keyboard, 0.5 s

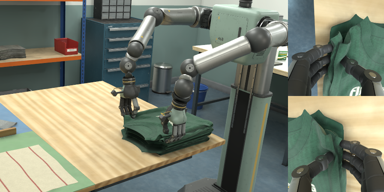R -9 654 1650, 14 97 -17, -61 22 76, 12, tips 0 -13 143, 23 16 146, 0 16 147, -23 16 146. L 156 653 1441, -14 97 18, -62 -22 75, 14, tips 0 16 144, 23 -14 147, 0 -15 146, -23 -15 146. Base. Camera 733, 2 32 95, 100 -8 0

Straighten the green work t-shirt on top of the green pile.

R> r3 s3 k4 l4 z42 thumb 0 -24 1 index 0 22 0 middle 0 22 0 ring 0 21 1 L> a2 r4 w2 i4 j4 z39 thumb 0 23 1 index 0 -22 1 middle 0 -23 1 ring 0 -23 1
